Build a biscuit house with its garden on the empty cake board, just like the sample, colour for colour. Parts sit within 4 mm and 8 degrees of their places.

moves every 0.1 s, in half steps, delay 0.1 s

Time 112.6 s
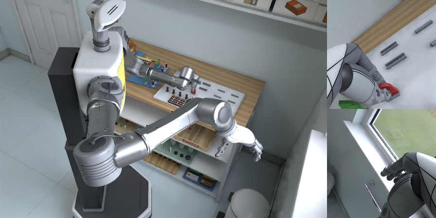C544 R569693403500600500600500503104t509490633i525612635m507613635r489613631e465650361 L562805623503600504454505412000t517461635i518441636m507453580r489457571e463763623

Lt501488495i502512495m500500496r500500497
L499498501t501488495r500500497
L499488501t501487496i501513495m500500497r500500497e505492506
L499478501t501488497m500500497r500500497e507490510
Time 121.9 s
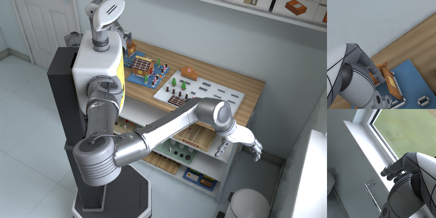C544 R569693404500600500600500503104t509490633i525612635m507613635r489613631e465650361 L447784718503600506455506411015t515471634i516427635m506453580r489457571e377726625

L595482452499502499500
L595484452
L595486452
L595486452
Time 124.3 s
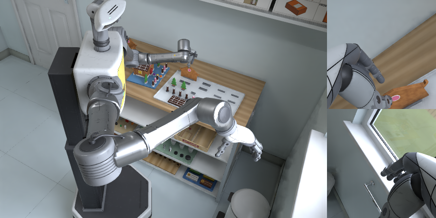C544 R569693404500600500600500503104t509490633i525612635m507613635r489613631e464650361 L557785665502600505454505412015t515471634i516427635m506453580r489457571e458756633

hold
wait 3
L496498501
hold
hold
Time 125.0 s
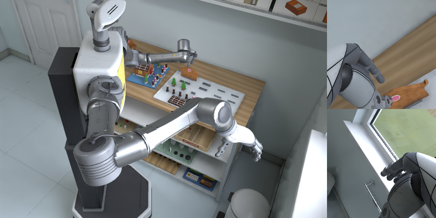C544 R569693404500600500600500503104t509490633i525612635m507613635r489613631e465650361 L557785665502600505454505412015t515471634i516427635m506453580r489457571e457756633

L497518500e494500500
L497538500499500499500
L499538501
L499526501
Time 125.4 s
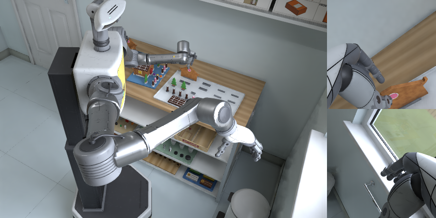C544 R569693404500600500600500503104t509490633i525612635m507613635r489613631e465650361 L557789665502600504454505412015t515471634i516427635m506453580r489457571e456756632

L497514500
hold
hold
hold
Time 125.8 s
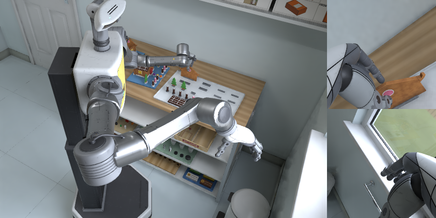C544 R569693404500600500600500503104t509490633i525612635m507613635r489613631e465650361 L557793665503600504454505412015t515471634i516427635m506453580r489457571e456757631

Lt501497500i500504500
Lt501495500i500505500
Li500505500
Lt501496500i501506500
Lt501496500i501506500
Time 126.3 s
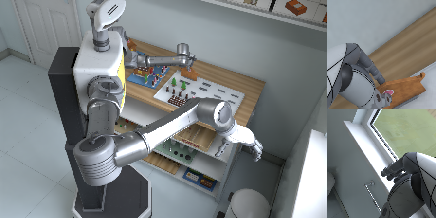C544 R569693404500600500600500503104t509490633i525612635m507613635r489613631e465650361 L557793665503600504454505412008t516467634i517431636m506453580r489457571e456757631

Lt501496500i501506500
Lt501496500i500506500
Lt501496500i500506500
Lt500496500i500506500
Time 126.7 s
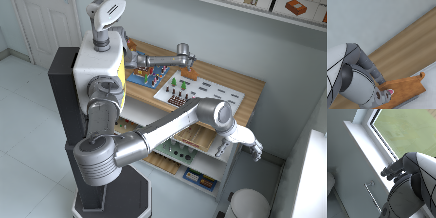C544 R569693404500600500600500503104t509490633i525612635m507613635r489613631e465650361 L557793665503600504454505412000t516462634i518439636m506453581r489457571e456757631

Lt500499500i501503499
Lt500495498i501507497m500500498r500500499
Lt501490496i502510496m501500496r500500497
L499492499t501488496i502511496
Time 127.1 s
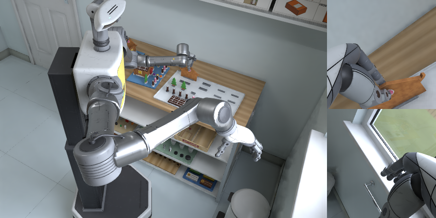C544 R569693404500600500600500503104t509490633i525612635m507613635r489613631e465650361 L557792665503600504454505412000t517462635i518442636m506453580r489457571e456757631

L499482499t501488496m500500497r500500497
L499474501t501489497m500500497r500500497
L499468501t501489497m500500497r500500497
L497472500t501489497m500500497r500500497
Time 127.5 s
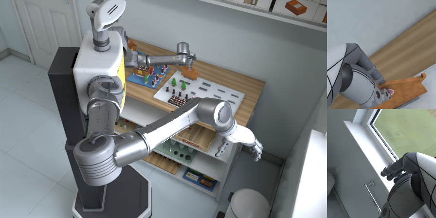C544 R569693404500600500600500503104t509490633i525612635m507613635r489613631e465650361 L557790665503600504454505412000t517460634i518442636m507453575r489457567e456757632

Lt501489497m500500497r500499497
L499496501
Lt501489496m500500497r500499497
hold
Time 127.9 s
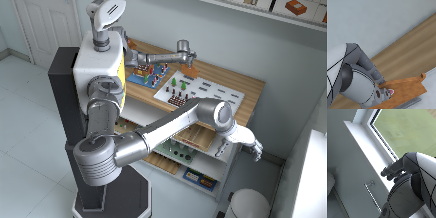C544 R569693404500600500600500503104t509490633i525612635m507613635r489613631e465650361 L557786665503600504454505412000t517460634i518442636m507453572r489456563e456756632

L486490505t501489496m500500497r500499498
L466476516
L442464529t501490497m500499498r500498499
L424458539e435478528
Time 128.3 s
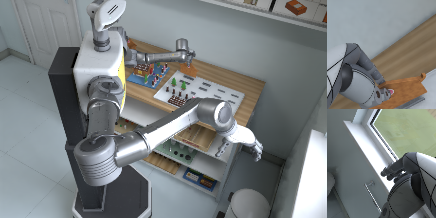C544 R570693404500600500600500503104t509490633i525612635m507613635r489613631e465650361 L554784666503600504454505412000t517460634i518442636m507452569r489455561e454755634

L414454542e425474529
L411454545500498500500e426474523
L411456545e426474517
L411458545e426472515
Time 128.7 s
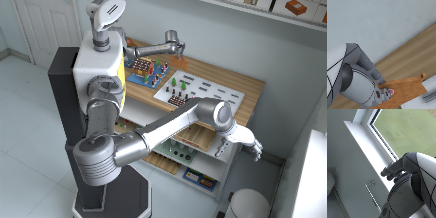C544 R569693404500600500600500503104t509490633i525612635m507613635r489613631e464650361 L536775675503600504454505411000t517460634i518442636m507451568r489453560e438750639

L409464547e425472510
L407476546501498501500e424474500
L404488546
L402494548500498500500
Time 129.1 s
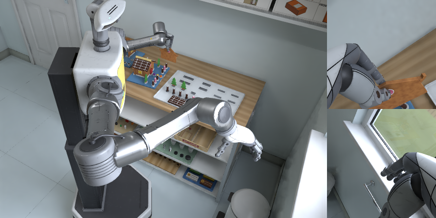C544 R569693404500600500600500503104t509490633i525612635m507613635r489613631e465650361 L516767686503600505455506411000t517460634i518442636m507451568r489453560e420745640

L404496549
L404498549501498501500
L402500548
L401500549501498501500
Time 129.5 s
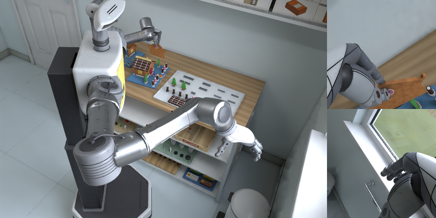C544 R569693404500600500600500503104t509490633i525612635m507613635r489613631e465650361 L496767696503600505455506411000t517460634i518442636m507451568r489453560e404740636

L401498549500498500500e438472481
L402500548500496500500e444472481
L402502548
L404504549
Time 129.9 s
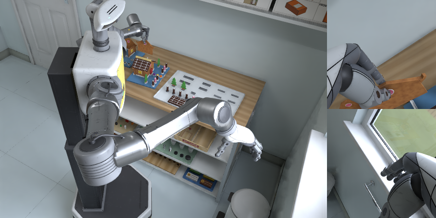C544 R569693404500600500600500503104t509490633i525612635m507613635r489613631e465650361 L474767707503600504457505410000t517460634i518442636m507451568r489453560e390735632

L405504548
L402504548
L402504548503498500500
L402502548
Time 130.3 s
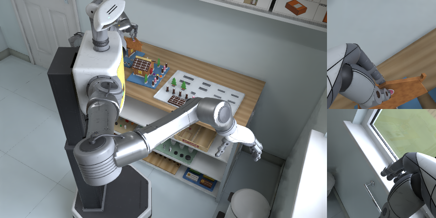C544 R569693404500600500600500503104t509490633i525612635m507613635r489613631e465650361 L454768718503600505457505410000t517460634i518442636m507451568r489453560e381729628

L411508542500498500500
L425516537
L447522525501498501500
L470522515
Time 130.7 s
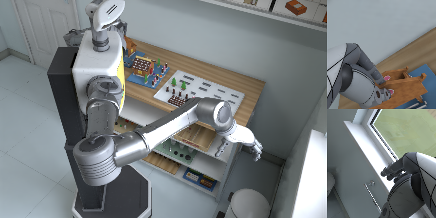C544 R569693404500600500600500503104t509490633i525612635m507613635r489613631e465650361 L435770727503600505458505409000t517460634i518442636m507451568r489453560e377724627

L487516504
hold
hold
hold
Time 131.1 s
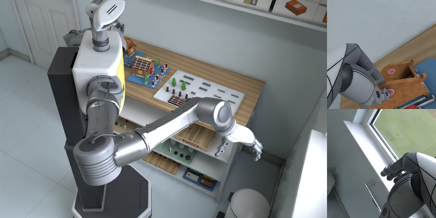C544 R569693404500600500600500503104t509490633i525612635m507613635r489613631e465650361 L431774729502600505459506409000t517460634i518442636m507451568r489453560e377725626

hold
Lt502489496
hold
hold
L501498499
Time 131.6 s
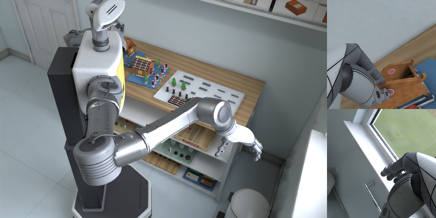C544 R569693404500600500600500503104t509490633i525612635m507613635r489613631e465650361 L431774729502600505459506409000t517460634i518442636m507451568r489453560e377725626

hold
hold
hold
L494522497504500496500
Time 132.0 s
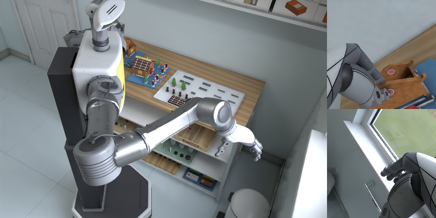C544 R569693404500600500600500503104t509490633i525612635m507613635r489613631e465650361 L431774729502600505459506409000t517460634i518442636m507451568r489453560e377725626

L495546494509500492500
L496556496
L499550499
L499538501
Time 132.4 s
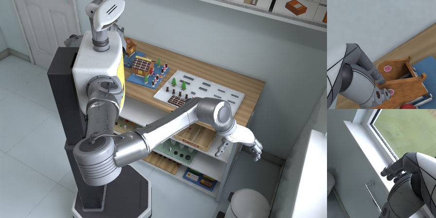C544 R569693404500600500600500503104t509490633i525612635m507613635r489613631e465650361 L431782728505599509459510409000t517460634i518442636m507451568r489453560e378731623

L501528501
L500518500
L500512500
hold
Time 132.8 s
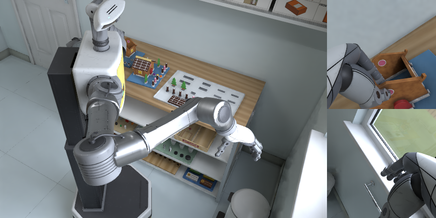C544 R569693404500600500600500503104t509490633i525612635m507613635r489613631e465650361 L431789729505599509459510409000t517460634i518442636m507451568r489453560e380734622

hold
hold
L499504499t501495498i500506498
L499508499t500499500i500501500
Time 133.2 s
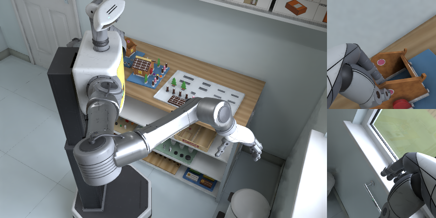C544 R569693404500600500600500503104t509490633i525612635m507613635r489613631e465650361 L431790729505599509459511409000t517460634i518442636m507451567r489453560e381735622

Lt500501500i500499500
hold
Lt500501500i500499500
Li500499500
Lt499505500i499494500m500500501
Lt499508500i499490499m500500502r500502505
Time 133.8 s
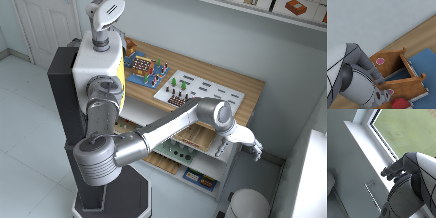C544 R569693404500600500600500503104t509490633i525612635m507613635r489613631e465650361 L431791729505599509459510409000t516462634i518440636m507451567r489453560e381735622

Lt499510500i499489500m500501508
Lt499506500i499492500m500501505r500501506
L499496499t499502500m500501507r500501506
Lm500500506r500501505
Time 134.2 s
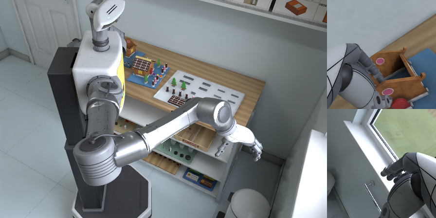C544 R569693404500600500600500503104t509490633i525612635m507613635r489613631e465650361 L431791729505599509459510409015t515472634i517428636m507453574r489455565e381735622

L497492500t500499500r500501504
L499478501
L500464500
L499456499
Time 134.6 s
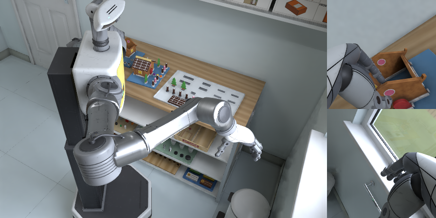C544 R569693404500600500600500503104t509490633i525612635m507613635r489613631e465650361 L431788729505599509459511409015t515471634i516427636m507453579r489456571e380734623

L499458499
L499470499
L500484500
hold
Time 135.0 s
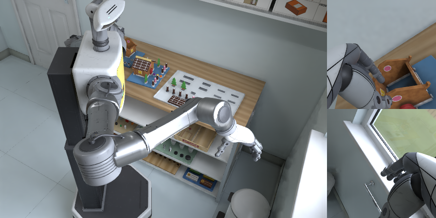C544 R569693404500600500600500503104t509490633i525612635m507613635r489613631e465650361 L431780729505599509459511409015t515471634i516427636m507453579r489456571e378730623

hold
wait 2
Lt499504501i500494501m499500505
Lt497516502i501484502m498495524
Lt495529501i505472501m497471547
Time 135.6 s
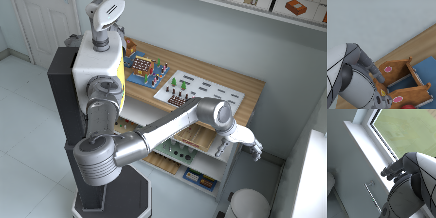C544 R569693404500600500600500503104t509490633i525612635m507613635r489613631e465650361 L431780729505599509459511409017t515472634i516425636m507453581r489456571e378730623

Lt495532498i505470498m500446546
Lt497523496i506480497m501447527
Lt498511497i505490498m502464507
Lm501483501
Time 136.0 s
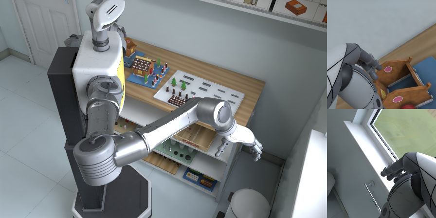C544 R569693404500600500600500503104t509490633i525612635m507613635r489613631e465650361 L431780729505599509459510409092t509506634i522391636m505404635r489456571e378730623

hold
hold
L519494479500506500500t501493501i500505501m500504500
L541488459500514500500t502490501i500508500m500508499
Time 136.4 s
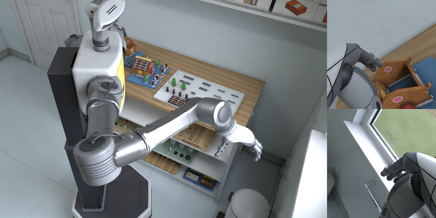C544 R569693404500600500600500503104t509490633i525612635m507613635r489613631e465650361 L431780729505599509459511409104t509510633i526388635m507387636r489456571e378730623

L558486442500520500500t502488501i500510500m500511500
L570484432499524501500t502490500i500510500m500511500
L579482426499526501500t501494500i500510500m500510500
L579484426497526500500t501495500i500505500m500505500
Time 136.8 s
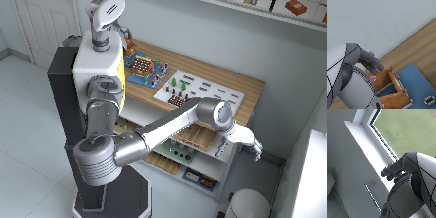C544 R569693404500600500600500503104t509490633i525612635m507613635r489613631e465650361 L443777717506599509447510416081t511497634i525400635m506399635r489456571e375730621

L576484426497526500500t501495500i500504500m500505500
L576484426497526500500t500497500i500501500m500501500
L576486426497526500500t500493500i500503500m500503500r500500498
L577490428497526500500t500499500r500500501
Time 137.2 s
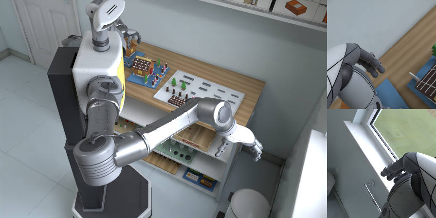C544 R569693404500600500600500503104t509490633i525612635m507613635r489613631e465650361 L460774701506600507432509427068t512491634i525407636m506406635r489456571e375729620

L579494426497526500500t500497500m500503500r500500501
L579496426497526500500t500502500m500501500
L577498425497526500500
L577500425499526501500
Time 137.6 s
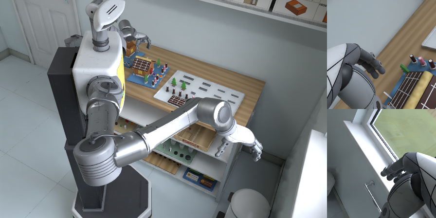C544 R569693404500600500600500503104t509490633i525612635m507613635r489613631e465650361 L477772685507600505420508441063t512488634i525409635m506408635r489456572e378730623

L577502428500526500500
L577506428499526499500
L576510426497526500500
L575514427499524501500
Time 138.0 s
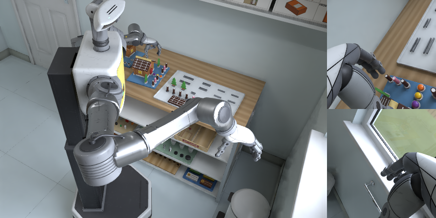C544 R569693404500600500600500503104t509490633i525612635m507613635r489613631e465650361 L494773669507600503410507458065t512489634i525409635m506408635r489456572e385734628

L575516427499524501500
L576516429497526500500
L575516427499526499500
L575516427500524500500
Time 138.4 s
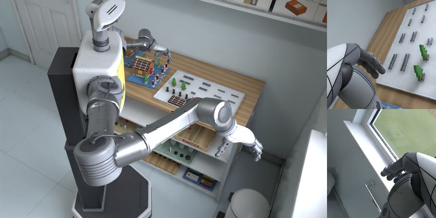C544 R569693404500600500600500503104t509490633i525612635m507613635r489613631e465650361 L511777653506600501403506475065t512489634i525409635m506408635r489456572e397738634

L575516427499524501500
L576516429497524500500
L576516429499526499500
L575516427500526500500
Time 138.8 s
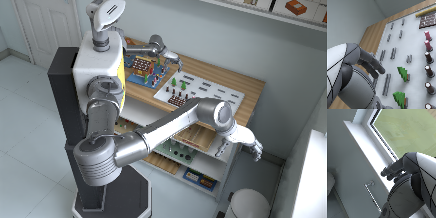C544 R569693404500600500600500503104t509490633i525612635m507613635r489613631e465650361 L528781637505600500400505493065t512489634i525409635m506408635r489456572e414744638

L575516427499524501500e589528501
L575514427500524500500
L575516427500524500500
L575516427499526499500
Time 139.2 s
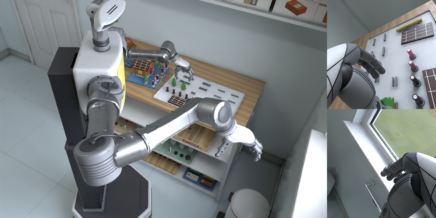C544 R569693404500600500600500503104t509490633i525612635m507613635r489613631e465650361 L545785621504600500401504512065t512489634i525409635m506408635r489456572e433749639

L575516427497526500500
L575514427500524500500
L575514427500524500500
L575516427499524499500
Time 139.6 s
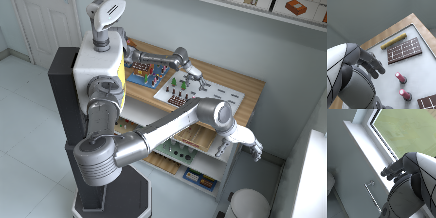C544 R569693404500600500600500503104t509490633i525612635m507613635r489613631e465650361 L562789605502600500405502531065t512489634i525409635m506408635r489456572e453752637

L576516429499524499500
L576516429500524500500
L575518427500524500500
L570524432499522499500
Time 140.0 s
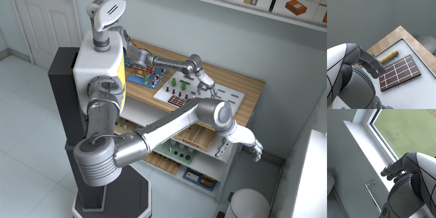C544 R569693403500600500600500503104t509490633i525612635m507613635r489613631e464650361 L579793590501600500412501548065t512489634i525409635m506408635r489456572e474753631

L551538449499518499500
L529548470499512499500
L513542488
L503528497
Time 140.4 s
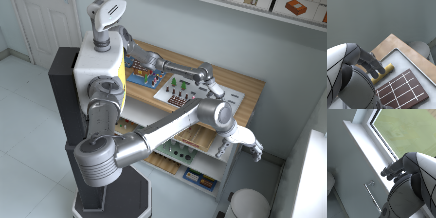C544 R570693403500600500600500503104t509490633i525612635m507613635r489613631e464650361 L591801578501600499420501560065t512489634i525409635m506408635r489456572e488753623

L497514500
hold
hold
hold
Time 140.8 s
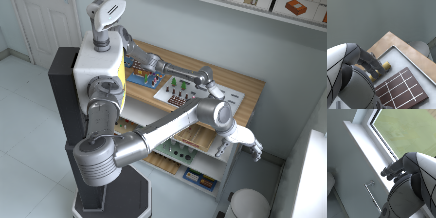C544 R569693403500600500600500503104t509490633i525612635m507613635r489613631e464650361 L591805577501600499420502560065t512489634i525409635m506408635r489456572e488754621

hold
hold
L497498503
hold
L497498503
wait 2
L499516501
